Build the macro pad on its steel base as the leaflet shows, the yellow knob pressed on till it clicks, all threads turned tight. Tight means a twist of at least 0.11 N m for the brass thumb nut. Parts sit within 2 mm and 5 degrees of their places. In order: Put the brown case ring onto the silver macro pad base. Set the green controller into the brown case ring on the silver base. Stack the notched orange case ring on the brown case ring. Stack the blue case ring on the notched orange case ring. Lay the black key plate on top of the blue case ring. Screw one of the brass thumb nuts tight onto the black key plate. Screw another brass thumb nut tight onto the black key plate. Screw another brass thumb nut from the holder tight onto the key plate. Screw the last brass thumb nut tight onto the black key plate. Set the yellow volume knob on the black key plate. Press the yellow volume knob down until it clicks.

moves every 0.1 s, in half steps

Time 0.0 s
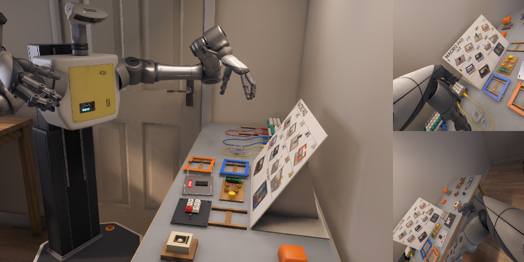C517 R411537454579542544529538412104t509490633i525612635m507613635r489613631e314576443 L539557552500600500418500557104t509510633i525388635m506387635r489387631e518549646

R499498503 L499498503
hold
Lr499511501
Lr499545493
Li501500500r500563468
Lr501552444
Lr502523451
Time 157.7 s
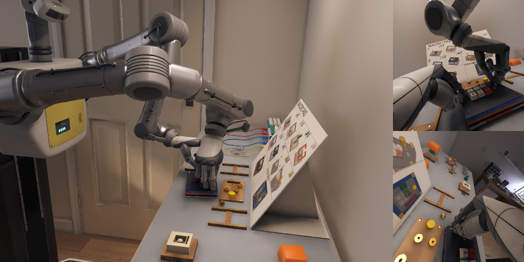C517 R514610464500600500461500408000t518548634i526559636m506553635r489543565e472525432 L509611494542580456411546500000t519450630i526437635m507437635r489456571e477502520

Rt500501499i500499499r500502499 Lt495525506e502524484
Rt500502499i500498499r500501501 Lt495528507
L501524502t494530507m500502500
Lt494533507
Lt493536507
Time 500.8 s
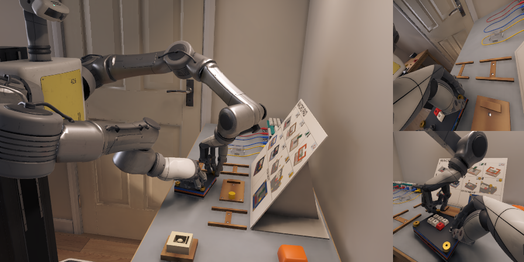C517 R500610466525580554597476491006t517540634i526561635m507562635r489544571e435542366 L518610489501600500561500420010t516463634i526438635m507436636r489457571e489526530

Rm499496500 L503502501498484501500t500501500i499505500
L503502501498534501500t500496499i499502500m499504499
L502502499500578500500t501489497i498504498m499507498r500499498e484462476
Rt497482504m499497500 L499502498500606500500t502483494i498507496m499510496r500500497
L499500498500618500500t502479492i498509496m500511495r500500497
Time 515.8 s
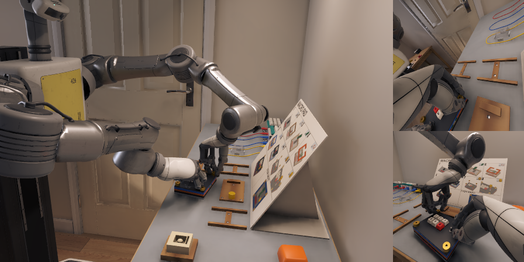C517 R500610466525580554597476491006t517540634i526561635m507562635r489544571e435542366 L518610489500600500555500417007t517462634i525440635m507437635r489456570e490528531

L500500500500614500500t502479492r500500497
L500500500500620500500t502480492r500500497
L498500501500622500500t502480493i498508497r500500497
Rt497481504 L499500503500620500500t501480493m500510495r500500497e486432523
L499500503500620500500t501480492r500499497
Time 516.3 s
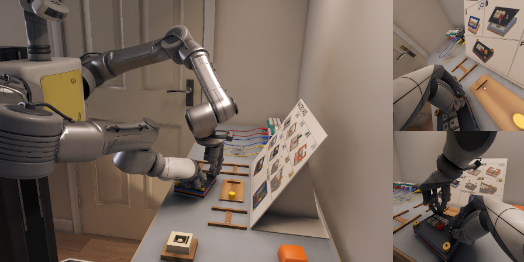C517 R500610466525580554597476491006t517540634i526561635m507562635r489544571e435542366 L518610489500600500457500410005t517461634i525441635m506438635r489456565e486511532

L499500503500620500500t501480492r500499497
L499500503500620500500t501480492r500499497
L500500504500620500500t501480492e496458575
Rt496479503 L500500504498620501500t501480492r500499498
L500500504498620501500t501480492
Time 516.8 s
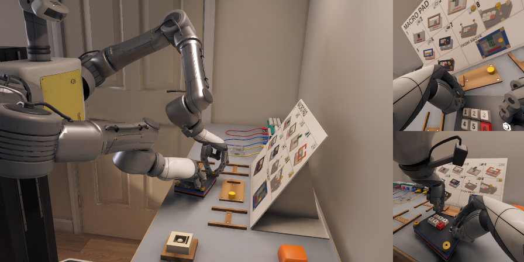C517 R500610466525580554597476491005t517541635i526561635m507563636r489544571e435542366 L517610488500600500400500492005t517461633i525441635m506438635r489455561e484499548

Rt496479502 L500500506498606501500t501480492r500498499e500488584
Rt496478502m499499500 L500500506500582500500t501480492
L502498504500552500500t501481492
L502498504t500481493
Lt500481493
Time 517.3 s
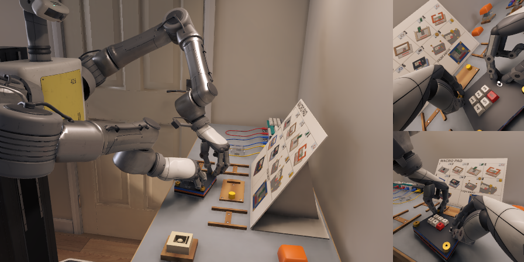C517 R500610466525580554597476491006t517540634i526561635m507562635r489544571e435542366 L517610489500600501414500551006t517460633i525440635m506438635r489453560e484497561

L502500504498500501500t500481493
Lt500481493i498510496
Lt500482493i498509496
L502500504500488500500t500491497i499504498m500505498
Rt496480503 L502500504500468500500t500501500i500499500m500501500
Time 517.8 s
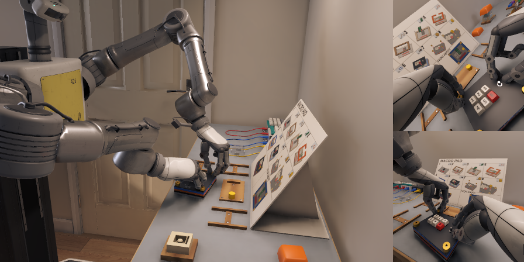C517 R500610466525580554597476491006t517540634i526561635m507562635r489544571e435542366 L517610489500600500414500551006t517461633i526440635m507438635r489453560e484498561

L503500501500440500500m500499500
L503500501500416500500e502508436
L503502501500404500500t500500499i499500500m500499500
L502500499502400499500t500501500i499499500m500498500
L502502499502398499500t500501500i499498500
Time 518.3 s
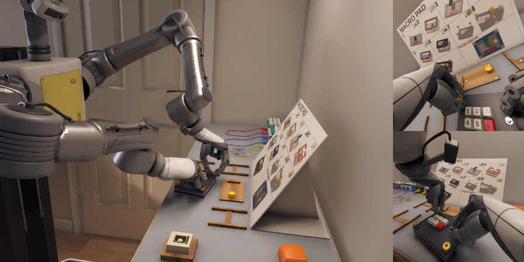C517 R500610466525580554597476491006t517540634i526561635m507562635r489544571e435542366 L518610489500600499402500481012t516464634i525437636m507435635r489453560e485500547

L502502499501398502500t500501500e500532426
Rt497481503 L502502499501398502500
L502500499500400500500
L502502499500398500500
Rm500500501 L503502501501398502500t500501501i501500500r500502505
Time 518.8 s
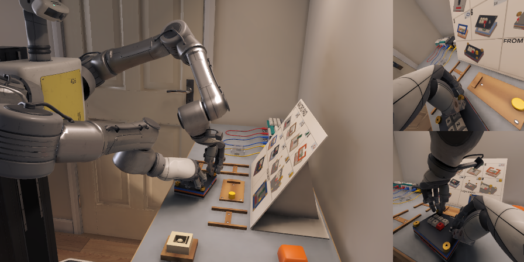C517 R500610466525580554597476491006t517540634i526561635m507562635r489544571e435542366 L518610489501600499455500411014t516465634i525436635m507434635r489453560e486510533

L504502500501400502500t500498501i501504500m500504500r500504511
L504502500500400500500t500497501i501505500m500505500r500503510
L503502501500412500500t501495500i500505500m500505500
L503502503500432500500t501494500i500502500m500500499
Rt497481504m499501501 L501502502500470500500t501495498i499503499m500503498
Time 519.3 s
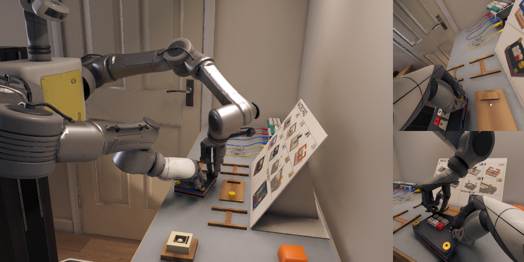C517 R500610466525580554597476490006t517540634i526561635m507562635r489544571e435542366 L518610489501600500533500405009t516463635i526440636m507436636r489457571e489524529

L501502502498514501500t501488496i498506498m500507497r500500498
L500502500498556501500t502481493i498509497m499511496r500500497
L500500500500584500500t502482494r500500497e488452496
L500500500500598500500t502480493i498509496m499510496r500500497
Rm499499500 L498500501500602500500t501481493r500500497
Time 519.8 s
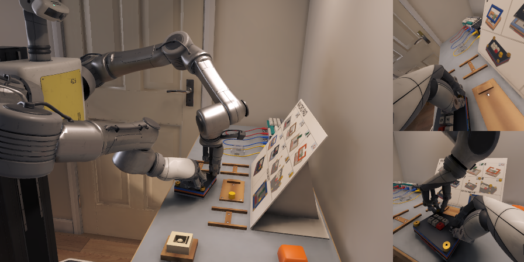C517 R500610466525580554597476491005t517541634i526561635m507563636r489544571e435542366 L518610489500600500487500401005t517461634i526441636m506438635r489457568e487516530

Rt496479503 L499500503500604500500t501481493r500500497
L499500503500604500500t501481493r500500497e489446532
L499500503500604500500t501481493r500499497
Rt496478502 L499500503500602500500t501481493r500499497
Rm499498500 L500500504500602500500t501481493
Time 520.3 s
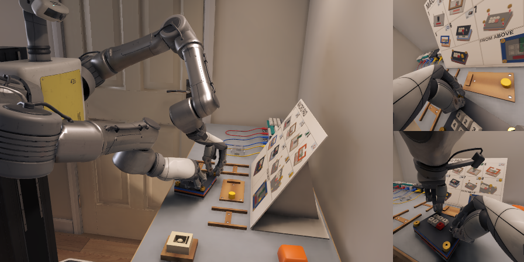C517 R500610466525580554597476491005t517541634i526561635m507563635r489544571e435542366 L518610488500600500414500449005t517461634i526441635m506438635r489456563e485503540

L500500504500604500500t501481493r500499498
L500500506500604500500t501481493e500476580
L500500506500604500500t500481493r500498499
L500500506500590500500t500482493
L500500506498572501500t500482493m501510495e499496556
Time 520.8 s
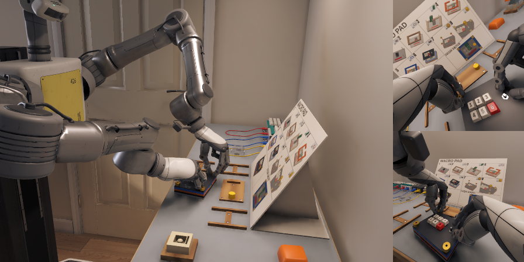C517 R500610466525580554597476490006t517539633i526561635m507562635r489544571e435543366 L517610489500600501405500532005t517460634i526441635m505439635r489454560e485498558

L502500504498546501500t500482493i497510496m501508496
Rm499500501 Lt500483494
Rt497481504 L501500502499506498500t500482494
Lt500482494
Lt500482493
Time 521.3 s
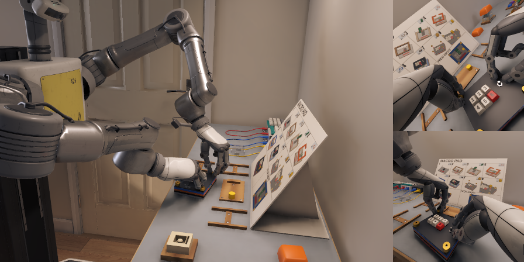C517 R500610466525580554597476491006t517540634i526561635m507562635r489544571e435542366 L517610489500600500414500551005t517460634i526439636m506438635r489453560e485498562

Lt499483494
Lt500492497i499505498m500504498
Lt500501500i500499500m500501500
Lm500499500
hold
Lt500500499i499500500m500499500
Lt500501500i500499500m500498500
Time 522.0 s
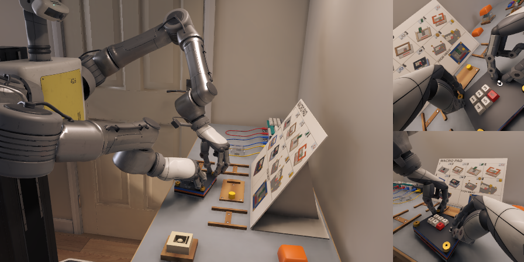C517 R500610466525580554597476491006t517540634i526561635m507562635r489544571e435542366 L517610489500600500414500551010t516463634i526437636m506436636r489453560e485498562

Lt499505500i500495500m500494500r500501501
Lt499506500i500493499m500493499r500502505
Lt499504500m500496500r500501506
Lt500501500i500498500m501500500r500501506
L502500499501490502500i500501500r500501505
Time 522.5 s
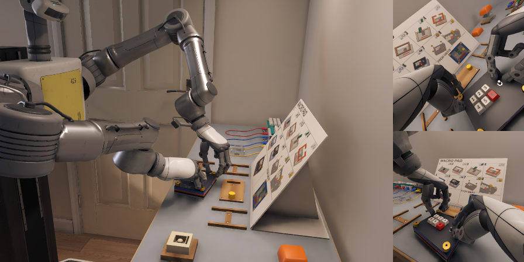C517 R500610466525580554597476491006t517540634i526561635m507562635r489544571e435542366 L517610489500600500414500551021t516468634i526430635m507431635r489455567e485498562

Rt496479503 L502500499501472502500r500501504
L501500497500448500500r500501503
L501502497500428500500
L501502497500416500500e500510431
L502500499500412500500
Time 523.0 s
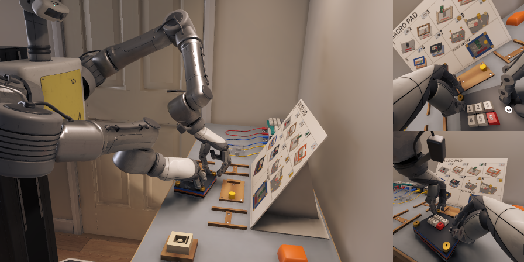C517 R500610466525580554597476491006t517540634i526561635m507562635r489544571e435542366 L517610489499600499400499498020t516468634i526431635m507431635r489457571e485499553

L502500499502422499500
L502500499502438499500
L501502497500454500500
L502504499500464500500t500494499i499503500m499503499r500500499
L503504501500476500500t501486496i499507498m499507497r500500497
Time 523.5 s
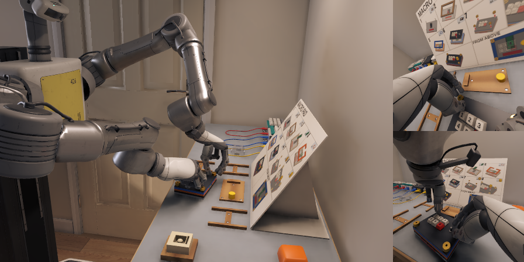C517 R500610466525580554597476491006t517540634i526561635m507562635r489544571e435542366 L518610489500600499412500453015t516464634i525433635m507433635r489457570e485503542

Rt496479502 Lt500500501i500501500m500501500r500500501
Lt500499500i500501500m500500501r500500501
Lt500495498i500501500m500501500r500499498
Lt501485495i499507498m500506497r500500497
Lt502476490i498511496m500511495r500500497
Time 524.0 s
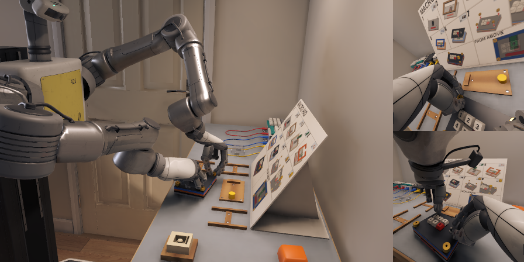C517 R500610466526580554597476490007t517539633i526561635m507561635r489544571e435543366 L518610488500600499413500451008t517461633i525438634m507436634r489456568e485503541

Rm500501501 Lt502475489r500500497
Rt497481504 Lt502475489i498509496m499511495r500500497
L503500503500508500500t502475490r500500497
Rt497481504 L503500503500524500500t502476490r500499497
L502500504500534500500t502476490i499509497r500499497
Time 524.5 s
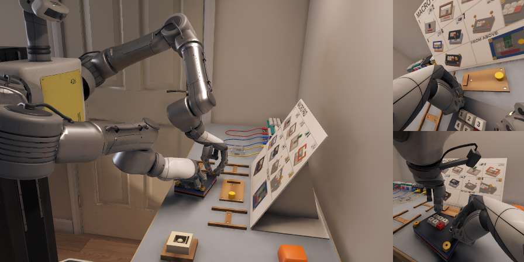C517 R500610466525580554597476490006t517540634i526561635m507563635r489544571e435543366 L517610488500600500408500460006t517460633i524439634m506437633r489456563e485503542

L502500504500538500500t502476490r500499497
L503500503500538500500t502476489e498486522
L503500503500538500500t502476489i498510496r499499499
L503500503500538500500t502476489r499498499
Rm499499501 L502500506500538500500t501476490i499508497m500511495
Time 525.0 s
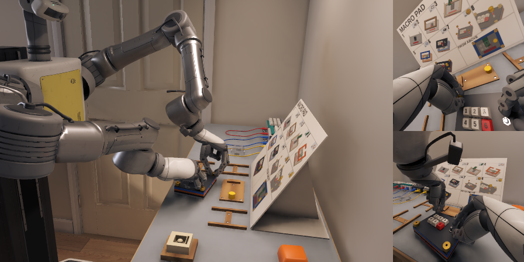C517 R500610466525580554597476490006t517540634i526561635m507563635r489544571e435543366 L517610488500600500400500492005t517460633i525440634m506437634r489454560e485500548

L504500505500538500500t501476490
L504500505500538500500t501476490
L504500505500538500500t501476489
L504500505500538500500t501476489
L503500503500538500500t501476489
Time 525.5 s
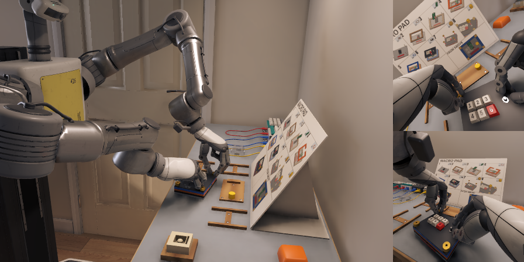C517 R500610466525580554597476490006t517540634i526561635m507562635r489544571e435543366 L517610489500600500403500524004t517459632i526440634m505438634r488453560e485499555

L504500505500538500500t501477490
L504500505498538501500t501477490e499498529
L505500502497538499500t501477490
L505500502499530498500t500477490i497509496
L505500502500516500500t500477490
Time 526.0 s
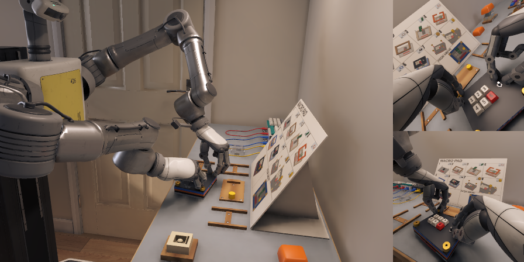C517 R500610466525580554597476490006t517540634i526561635m507562635r489544571e435543366 L517610489500600500413500550004t517459632i525439634m505437634r488453560e485499562

L505500502t500478490i498509496
Rm499500502 Lt500478490
L501500502500500500500t500478490
Lt500478490
L502500499t500478491
Lt499479491m501511495
Lt499479491
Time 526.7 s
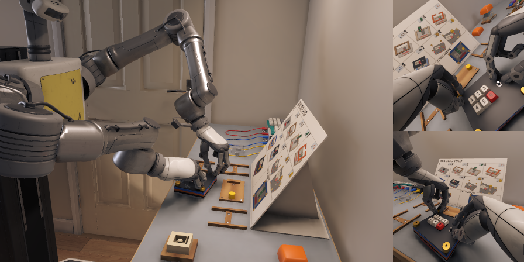C517 R500610466525580554597476490006t517539634i526561635m507562635r489544571e435542366 L517610489499600500413500550004t517458632i526439634m506437634r488453560e485498562

L500500500500500500500t499478491
Rt497482503 Lt499478491
Lt499478491
Rm500501501 Lt499479491
Lt499486495i498507498m500507497
Rm500502501 Lt500497499i500502499m500502499
Lt500501500i500499500m500499500
hold
Li500499500m500499500
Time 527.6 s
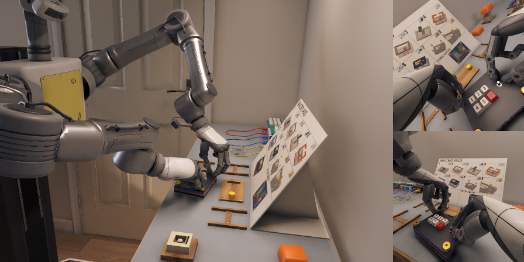C517 R500610466525580554597476490006t517540634i526561635m507562635r489544571e435542366 L517610489500600500413500550009t517461633i526437634m505434635r488453560e485498562

Lt500500499
Lt500502500i500498500m500498500
hold
L503502501500496500500t500501500m501499499
L505500502500484500500
L507498501500464500500t500503500i500499500m501500500r500502504
L504498500500440500500t499503501i500498501m500500501r500502505
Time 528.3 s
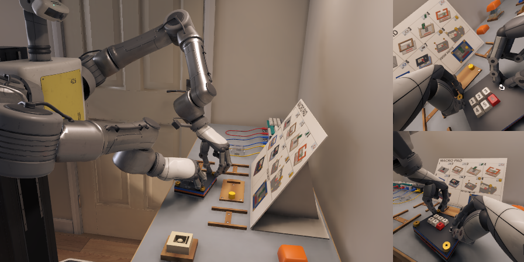C517 R500610466525580554597476490006t517540634i526561635m507563635r489544571e435542366 L517610489499600500408500539014t516464633i526435634m506432634r488454561e485499560

Rm499500502 L504500498500424500500e501506439
L501500497500426500500r500501502
L501500497502438499500t500501501m501501501r501502507
L500504500502454499500t500499500i499501500m501500500r501501506
Rm499501501 L502506499502468499500t500501500i500499500
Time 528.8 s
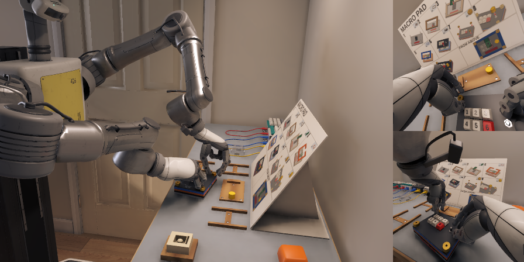C517 R500610466525580554597476490006t517540634i526561635m507562635r489544571e435542366 L518610489500600499401500484017t516466634i526434635m507433635r489457570e485500548

L503504501t500500501i500499500
Li500499500m500501500
L501502502500500500500
Rt497481504 Lt500498500i500502500
Lt501495499i500504500m500504500
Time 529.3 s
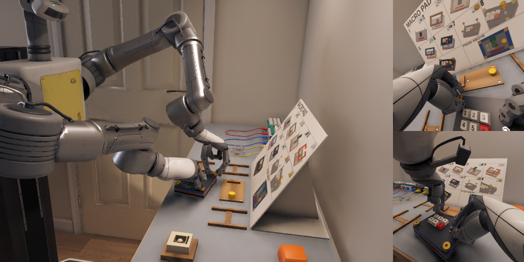C517 R500610466525580554597476491005t517541634i526561635m507563636r489544571e435542366 L518610488500600500403500477015t516465635i526434635m507434635r490456571e485501546

Lt501494500i500504500m500504500
Rt496479503 Li500504500m500505500
Lt500500499i500504500m500499500
Lt500501499i500504500
Rt496478502 Li500505500
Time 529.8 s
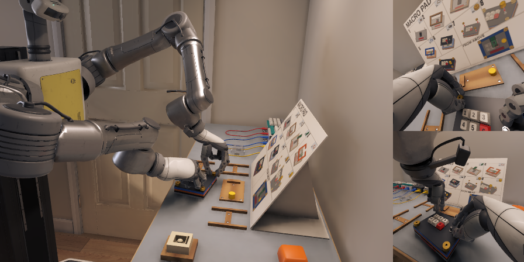C517 R500610466525580554597476491005t517541635i526561635m507563636r489544571e434542366 L518610488500600500403500477010t516464634i526439636m507435636r490456571e485501546

Lt501491498i499502499m499505498
Rt496478502m499499500 Lt502479493i498507497m499510496r500500497
Lt504469488i497511495m499514494
L503502501500504500500t503470487i497513494r500500497
L503502503500516500500t503471487m500513494r500500497
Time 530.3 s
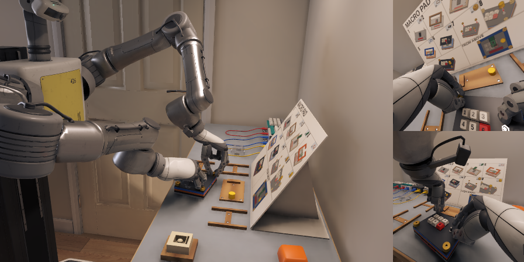C517 R500610466525580554597476491006t517540634i526561635m507562635r489544571e435543366 L517610488500600500402500479005t517460634i525441635m506437635r490456568e485501546

L503502503500530500500t503472487r500500497
L502502504500536500500t503472488r500500497
L502502504500538500500t503471487m499514493r500499497
L502500506500538500500t503472488i498510496m498515493r500499497
Rm500501501 L502500506500538500500t502472487i498509496r500499497
